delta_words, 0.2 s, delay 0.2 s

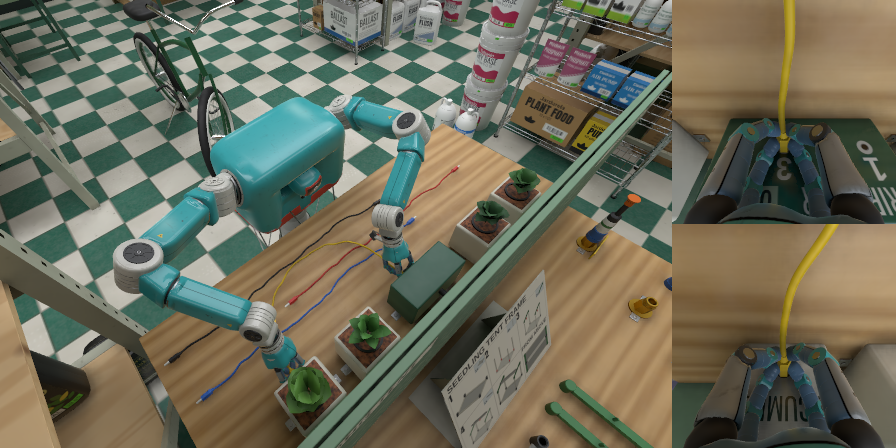R -147 918 207, 24 93 -27, 97 -25 -1, 11, tips 0 -11 122, 10 0 123, 0 14 123, -15 0 123. L 168 917 492, 24 93 -27, 9 26 96, 11, tips 0 10 123, 11 0 122, 0 -15 123, -14 0 123. Base. Camera 1791, -3 80 59, 100 3 0

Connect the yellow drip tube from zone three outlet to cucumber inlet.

R left 2 down 1 away 3 tipaway 0 close 11t500524483i467500471m500465472r535500473 L left 2 down 1 away 3 tipnear 1 close 11t500475482i467500472m500536472r536500472 B500500500
